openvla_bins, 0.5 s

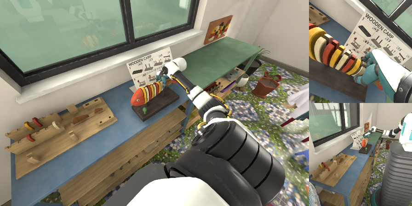R 41 -127 851, -6 68 73, -62 -59 51, 27, tips 15 17 124, 15 73 126, 7 45 62, -10 43 56, -22 42 51. Base. Head -43 49. Camera 740, 0 -65 -76

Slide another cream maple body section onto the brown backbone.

129 130 131 113 115 139 33 128 128 128 128 128 128 128 128 128 128 128 128 128 128 128 128 128 128 128 128
